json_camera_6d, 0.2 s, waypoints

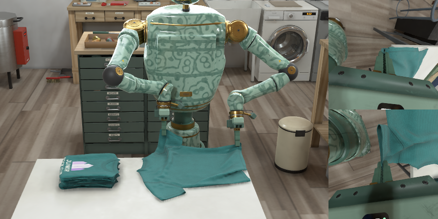R -2 110 2238, 0 98 18, 2 18 -98, 3. L 341 161 2198, 1 100 -9, 2 -9 -100, 3. Base. Camera 1803, 1 -92 -38
{"right": {"position": [-0.002, 0.110, 2.238], "rotation": [1.000, 0.000, 0.024, 0.024, 0.181, -0.983], "gripper": 0.003}, "left": {"position": [0.341, 0.161, 2.198], "rotation": [1.000, -0.011, 0.016, 0.015, -0.091, -0.996], "gripper": 0.003}, "base": [0.000, 0.000, 0.000]}

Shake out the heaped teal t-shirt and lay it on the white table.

{"right": {"position": [-0.002, 0.110, 2.238], "rotation": [1.000, 0.000, 0.024, 0.023, 0.181, -0.983], "gripper": 0.004}, "left": {"position": [0.341, 0.158, 2.207], "rotation": [1.000, -0.011, 0.017, 0.016, -0.090, -0.996], "gripper": 0.005}, "base": [0.000, 0.000, 0.000]}
